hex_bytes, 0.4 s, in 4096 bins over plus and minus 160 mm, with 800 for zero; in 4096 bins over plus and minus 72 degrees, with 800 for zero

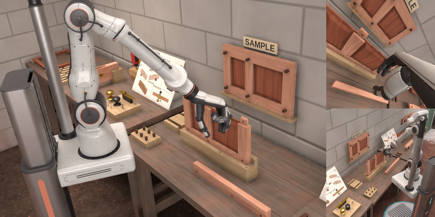R 131 797 1305, 10 97 -24, 91 1 42, 48, tips 22 32 177, 34 101 178, 9 101 178, -14 57 94, -30 55 84. Base. Camera 1044, -5 46 89, 99 10 0

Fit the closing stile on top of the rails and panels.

75D7A49F380D8297E3A65800800800800800800800800800800800800800800800800800800
